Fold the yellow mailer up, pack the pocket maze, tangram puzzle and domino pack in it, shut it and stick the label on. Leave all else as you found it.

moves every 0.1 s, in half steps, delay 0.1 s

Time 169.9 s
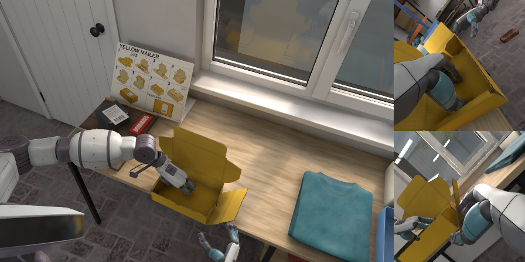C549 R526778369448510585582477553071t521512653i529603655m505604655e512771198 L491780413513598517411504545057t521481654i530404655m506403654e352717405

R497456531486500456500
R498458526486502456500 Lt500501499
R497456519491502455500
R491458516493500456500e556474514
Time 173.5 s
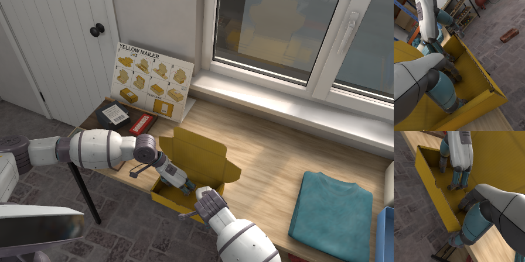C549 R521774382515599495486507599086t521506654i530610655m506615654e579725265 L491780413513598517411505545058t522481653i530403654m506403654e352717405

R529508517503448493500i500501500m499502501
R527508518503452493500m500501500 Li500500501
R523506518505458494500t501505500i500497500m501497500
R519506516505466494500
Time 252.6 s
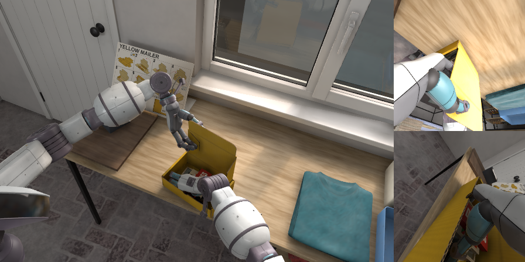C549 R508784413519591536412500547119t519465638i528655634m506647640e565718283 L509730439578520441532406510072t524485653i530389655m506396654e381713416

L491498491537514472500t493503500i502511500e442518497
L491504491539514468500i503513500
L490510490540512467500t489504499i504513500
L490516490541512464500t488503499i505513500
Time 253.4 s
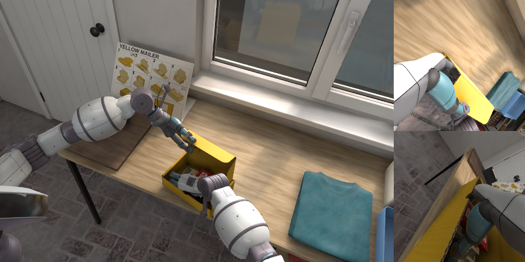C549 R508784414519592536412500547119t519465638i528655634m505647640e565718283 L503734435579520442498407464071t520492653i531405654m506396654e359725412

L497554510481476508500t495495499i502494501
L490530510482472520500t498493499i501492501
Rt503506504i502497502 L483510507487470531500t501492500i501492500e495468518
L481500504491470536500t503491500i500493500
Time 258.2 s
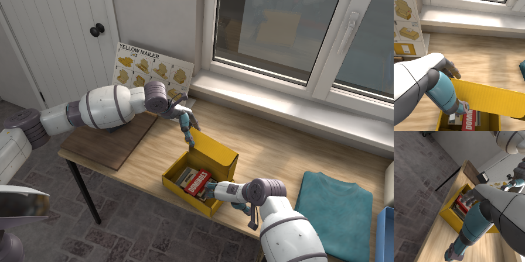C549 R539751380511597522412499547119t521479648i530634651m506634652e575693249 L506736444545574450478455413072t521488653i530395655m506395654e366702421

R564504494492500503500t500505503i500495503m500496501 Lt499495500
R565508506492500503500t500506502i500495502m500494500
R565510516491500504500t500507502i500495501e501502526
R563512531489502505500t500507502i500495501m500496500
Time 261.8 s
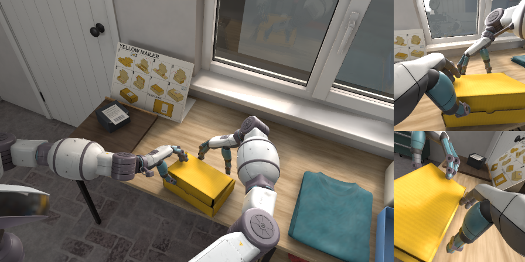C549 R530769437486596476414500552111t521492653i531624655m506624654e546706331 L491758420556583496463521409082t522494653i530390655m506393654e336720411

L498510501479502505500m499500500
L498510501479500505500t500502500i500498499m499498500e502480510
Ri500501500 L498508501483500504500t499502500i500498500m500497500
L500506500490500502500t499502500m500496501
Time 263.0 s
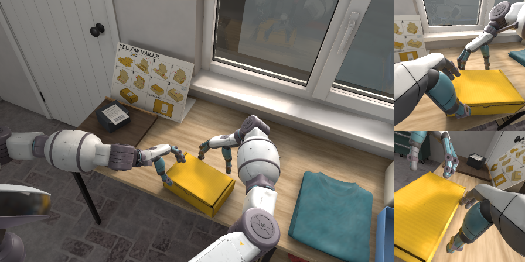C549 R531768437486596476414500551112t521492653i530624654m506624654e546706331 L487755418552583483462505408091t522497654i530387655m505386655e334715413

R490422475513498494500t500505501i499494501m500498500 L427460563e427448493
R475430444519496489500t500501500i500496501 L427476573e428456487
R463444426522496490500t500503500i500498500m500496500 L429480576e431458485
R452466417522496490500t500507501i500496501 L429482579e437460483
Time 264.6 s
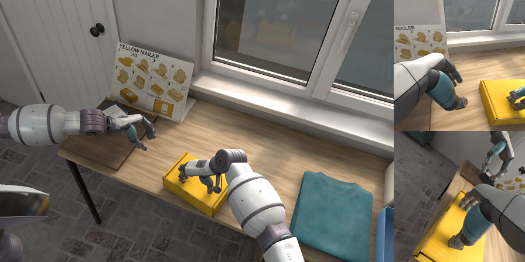C549 R511762406503600507412499547092t521501653i530614655m506614654e568706289 L460743445552583482461505408039t521474654i530413655m506416655e308696409

R500468500 Lt500498499i500504499
R501444502 Lt501489497i500512497m500507498
R501432502 Lt500498500i500502500m500501500
R500448500 Lt500495499i500503499m500501499
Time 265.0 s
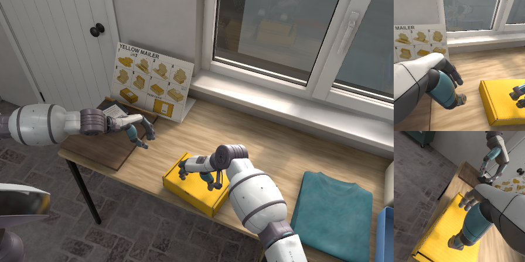C549 R511755407503600506412500547093t521501653i530614655m506615654e569704289 L460744445552583482461505408022t522464652i530423653m506421654e308696409

R500474500 Lt501487497i500507498m500503499
Lt499501501i500498501m500499501
Lm500498501
hold
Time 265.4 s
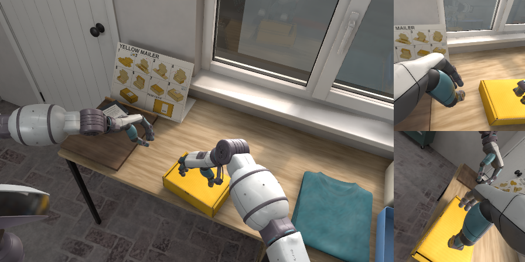C549 R511750406503600506412500547093t521501653i530615655m506615654e569701289 L460744445552583482461505408016t522459652i530424654m506422654e308696408

hold
hold
L500498497
L499496496
hold
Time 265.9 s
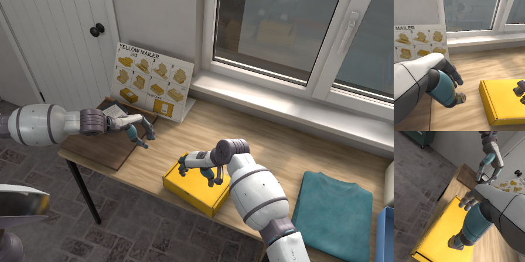C549 R511750406503600506412500547093t521501653i530615655m506615654e569701289 L460744445552583482461505408024t521464654i530420655m506420654e308696408

R498498501
hold
hold
L483496524510484510500
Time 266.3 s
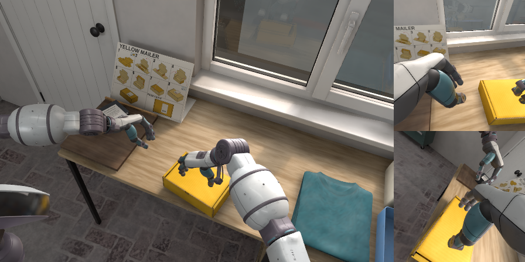C549 R511749407503600506412500547093t521501653i530615655m506615654e569701290 L459743445552583482461505408024t521464654i530420655m506420654e308696408

L464490547522466521500
L456484560527456525500
L458484561528456527500
L457488564528456527500e539496521
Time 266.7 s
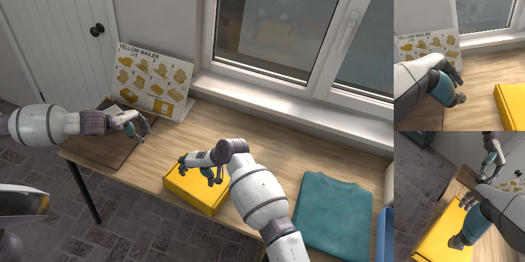C549 R511749407503600506412500547093t521501653i530615655m506615654e569701290 L453742453544590501478512403024t521464654i530420655m506419654e309697409

Re502494499 L459492563529456528500e549498524
L461494559529456528500e556500524
L462494558529456528500e564500526
L462498558529456528500
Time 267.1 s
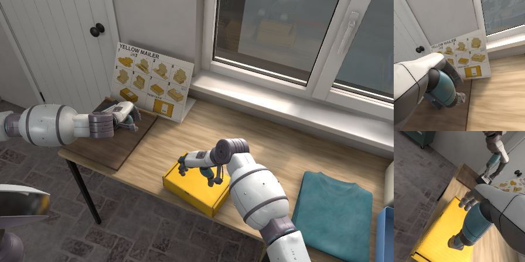C549 R511749407503600506412500547093t521501653i530615655m506615654e570700290 L444741467523593529503529404024t521464654i530420655m506419654e318696413

L464504560528456529500
L469508556528456529500
L473518548527458528500
L478538538520472518500e553518509
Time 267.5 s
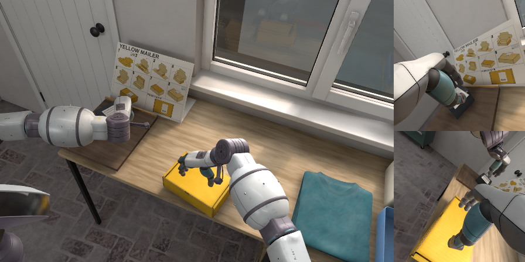C549 R511749407503600506412500547093t521501653i530615655m506615654e570700290 L435741480494587548523548415024t521464654i530420655m506419654e331698417

L480556531e522520500
R500500500 L483570521502496503500e505526494
L490572510e504530492
L497550502501500502500e504520495
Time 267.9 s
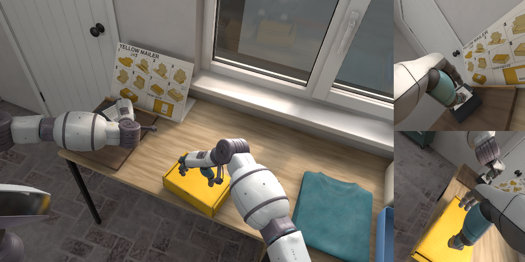C549 R511749407503600506412500547093t521501653i530615655m506615654e570700290 L431751487480582553529557423024t521464654i530420655m506419654e338702418

hold
L500500500
R499500498
hold
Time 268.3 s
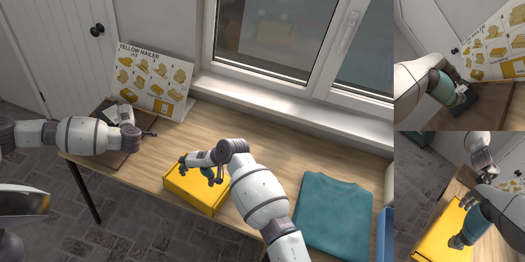C549 R511750407503600506412500547093t521501653i530615655m506615654e570700290 L430758487480582554529557424024t521464654i530420655m506419654e339705417

hold
L485514510
L472526519
L467524526
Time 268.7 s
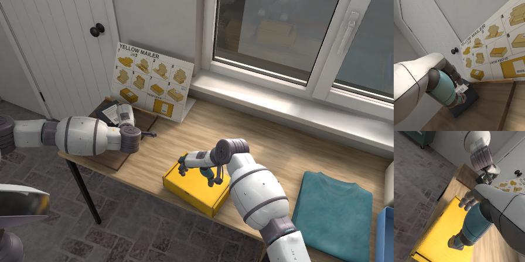C549 R511750407503600506412500547093t521501653i530615655m506615654e569700290 L429758488480582554529557423024t521464654i530420655m506419654e338705417

L474508526
L478500525
L479498522e483488500
L486490512
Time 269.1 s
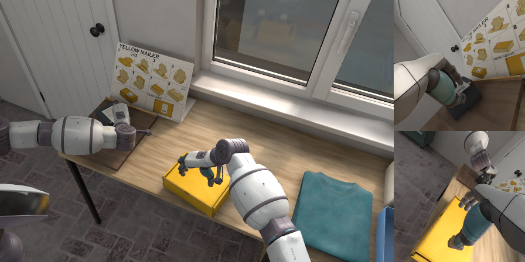C549 R511750407503600506412500547093t521501653i530615655m506615654e569700290 L423762493479582554529557423024t521464654i530420655m506419654e334706416

L493482500
L498480494
L498482494
L500488497
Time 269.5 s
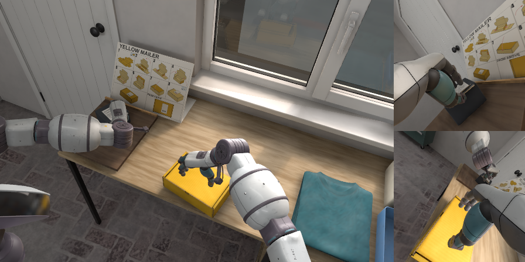C549 R511750407503600506412500547093t521501653i530615655m506615654e570701290 L421759494480582554529557424024t521464654i530420655m506419654e332704416

hold
L500500500
Lt500495500i500505500m500503500
Lt500493500i500506500m500505500
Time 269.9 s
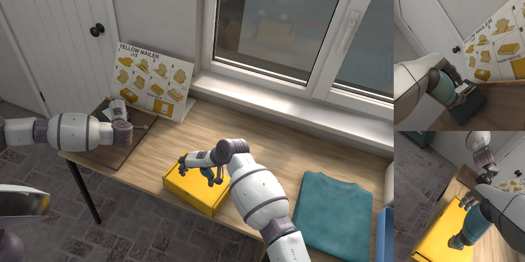C549 R511750407503600506412500547093t521501653i530615655m506615654e570701290 L421757494480582554529557423024t521464654i530420655m506419654e332703416

Li500507500m500505500
Lt500494500i500507500m500505500
Lt500495500i500507500m500505500
Lt500495500i500507500m500505500
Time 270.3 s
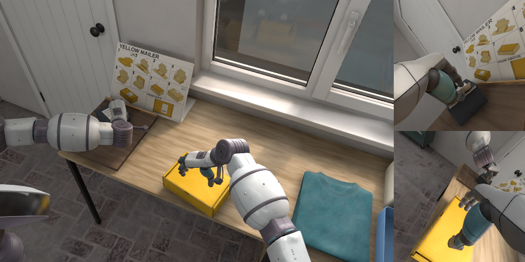C549 R511750407503600506412500547093t521501653i530615655m506615654e570701290 L421757494480582554529557423011t521457654i530427655m506425654e332703416

Lt500494500i500506500m500505500
Lt500494499i500502499m500505500
Lt500496499m500505500
Lt500495498i500507498m500500499
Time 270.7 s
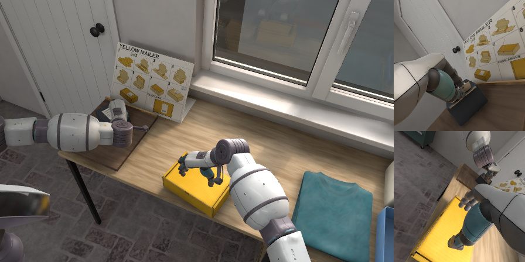C549 R511750407503600506412500547093t521501653i530615655m506615654e570701290 L421757493480582554529557424002t521454654i530432656m506431655e332703416

Lt501492498i500511498m500500499
Lt501488496i500513496m500501498
L500494500t501485495i499512495
L498484501i499511496
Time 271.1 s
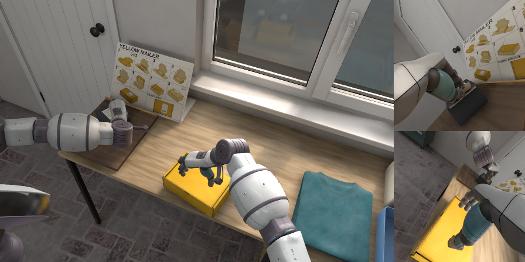C549 R511750407503600506412500547093t521501653i530615655m506615654e570701290 L421757493480582554529557424000t521454654i530434656m506433653e332703416

L500468500
L500454500e491474504
L500442500e492468506
L500436500t502491498i500509497e492470506
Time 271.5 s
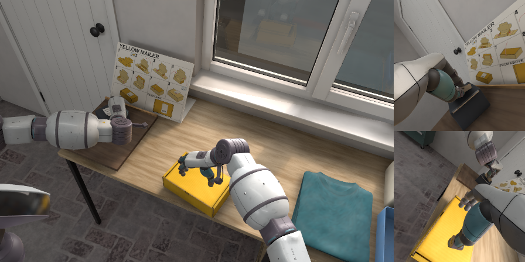C549 R511750407503600506412500547093t521501653i530615655m506615654e570701290 L421752494480582554529557424000t520450653i530435655m506433653e331701417

L499438498t502493498i500507497e491472504
L500438500
L500450500
L500476500i499506498m501503499
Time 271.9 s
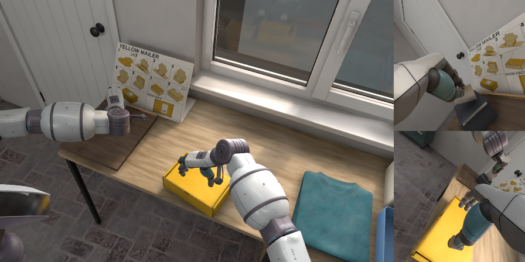C549 R511749407503600506412500547093t521501653i530615655m506615654e570701290 L421738494480582554529558424000t520451653i530436655m505432653e329695418

hold
hold
hold
hold
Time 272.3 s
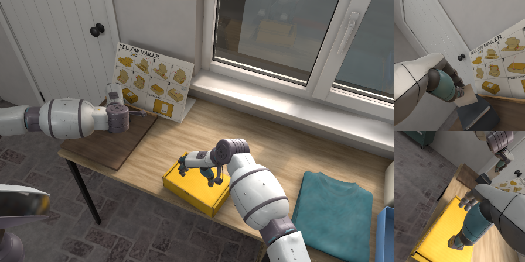C549 R511750407503600506412500547093t521501653i530615655m506615654e570701290 L421735494480582554529557423000t520451653i530435655m506432654e329694418

R510498498t500501500i500499500m500499500 L531508468503512498500
R521498495498502501500t500507501i500495501m500497501 L564516438508522494500e510512500
R527498493497504500500t500502500i500498500m500498500 L582520418511528495500e516516501
R528498495t500504500i500496500m500496500 L583514420511526495500t503491497i500508497m500504498e518518502
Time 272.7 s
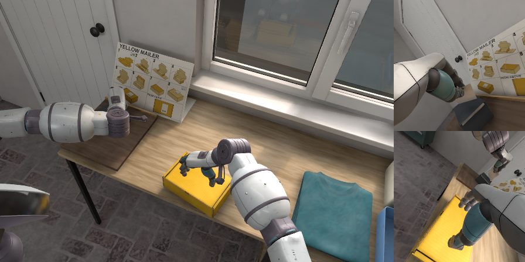C549 R513749406503600506412500547090t521503653i530613655m506614654e570700289 L427737488485581557524559423000t520451653i530435655m506432654e330696418

R527498496499504498500t500503500i500497500m500495500 L579514418510528493500t503489497m500505498e522524500
R525498497497504500500t500504500i500496500m500495500 L576510417510528493500i499509497e520518501
R525498494t500504500i500496500m500495500 L572508415510528493500i499508497e520516501
R525498494497502500500t500505500i500495500m500495500 L574504414510528493500t503491497i499507497m500504498e524516503
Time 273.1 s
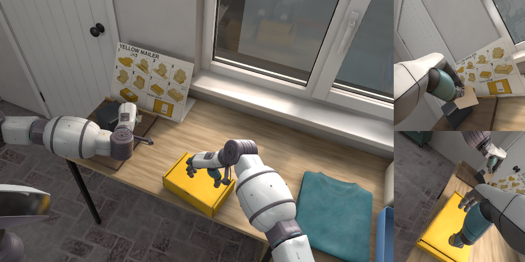C549 R518749405504600504413501550080t521508653i530609655m506608655e571699287 L444739471500576565512564424000t521451653i530435655m506433653e334699418

R525500494497504500500m500495500 L572504415510528493500t503489497i500508497e526518502
R524498496t500505500i500495500m500495500 L572504415511528495500e528518502
R525496497499504498500i500496500m500495500 L571502414511528495500i499509497e533516501
R524498496t500505500i500495500m500495500 L571504414510528493500e536518502
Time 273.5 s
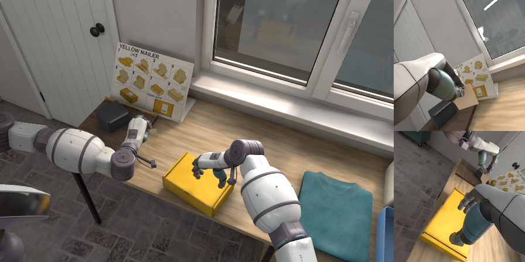C549 R523749404504600502414502551070t521512653i530603655m506602654e571698285 L460739454517571569501570428000t521450653i530435655m506433653e339703418

R523498498497504500500t500507500i500495500m500495500 L571504414510528493500e538518502
R523500498t500509500i500494500m500495500 L571504416510528493500e542518500
R522498500497504500500t500509500i500495500m500495500 L576504420510528493500e546518500
R519498499t500504500i500495500m500495500 L578506426510528493500e549516500
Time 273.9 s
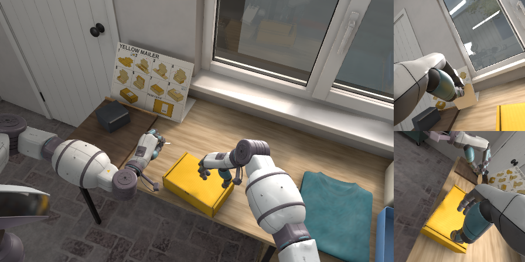C549 R528748403504600501415503553056t521520653i530597655m506596655e572698284 L475739436533565569491575434000t521451654i529435655m506433653e348706419

R522500500497502500500t500503500i500494500m500495500 L573508437511526495500e549516500
R527498503497502500500t500503500i500494500m500495500 L568506447509522496500t504489496m500505497e544512501
R531498505499504498500t500504500i500494500m500495500 L568508457507520495500e543510499
R530496508499504498500t500505500i500494500m500495500 L569508462507520495500t503493498i500506498m500503499e542508497
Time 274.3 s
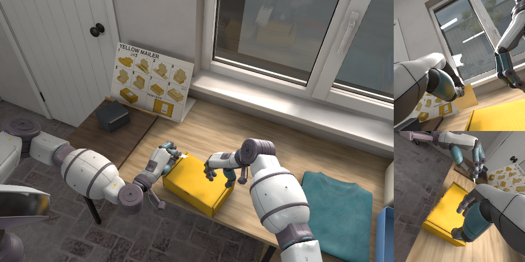C549 R533748403504600499416504555044t521525653i530590655m506590654e572697283 L491740422547558566483580442000t521451653i529435655m506433653e358710418

R527500511496504498500t500505500i500494500m500495500 L567510463508520494500t503492498e545506498
R522500514t500506500i500494500m500495500 L567510463508522494500t503491497i500507497e542506497
R521500517497504500500i500494500m500495500 L569510466507522495500t503489497i500508497m501504498e542506497
R522498514t500505500i500495500m500495500 L564510470507520495500e541506496
